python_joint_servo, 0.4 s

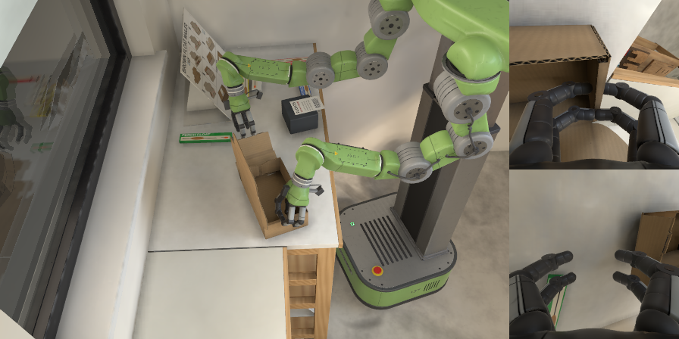R joints 18 12 54 38 147 144 20, 557 -257 66, -1 41 -91, -2 91 41, 56, tips 18 -36 136, 18 36 137, -18 36 137, -18 -36 137. L joints -15 -22 64 68 16 -108 -44, 550 153 56, 43 21 -88, -4 98 21, 6, tips 19 12 131, 18 -10 131, -18 -5 122, -18 8 122. Torso joints 690. Base. Camera 787 946 1302, -13 -63 -76, -95 29 -8
right.servo_j([0.322, 0.211, 0.938, 0.666, 2.569, 2.515, 0.356])
right.gripper.move(0.056)
right.move_thumb(0.018, -0.036, 0.136)
right.move_index(0.018, 0.036, 0.137)
right.move_middle(-0.018, 0.036, 0.137)
right.move_ring(-0.018, -0.036, 0.137)
left.servo_j([-0.257, -0.375, 1.120, 1.192, 0.288, -1.878, -0.773])
left.gripper.move(0.006)
left.move_thumb(0.019, 0.012, 0.131)
left.move_index(0.018, -0.010, 0.131)
left.move_middle(-0.018, -0.005, 0.122)
left.move_ring(-0.018, 0.008, 0.122)
torso.move(0.690)
base.move(0.000, 0.000, 0.000)

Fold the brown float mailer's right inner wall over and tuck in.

right.servo_j([0.241, 0.166, 0.937, 0.740, 2.576, 2.496, 0.454])
right.gripper.move(0.045)
right.move_thumb(0.018, -0.029, 0.134)
right.move_index(0.018, 0.028, 0.134)
right.move_middle(-0.018, 0.028, 0.134)
right.move_ring(-0.018, -0.028, 0.134)
left.servo_j([-0.250, -0.347, 1.094, 1.147, 0.294, -1.872, -0.774])
left.gripper.move(0.000)
left.move_thumb(0.018, -0.004, 0.120)
left.move_index(0.018, 0.011, 0.113)
left.move_middle(-0.018, 0.008, 0.118)
left.move_ring(-0.018, -0.008, 0.118)
torso.move(0.689)
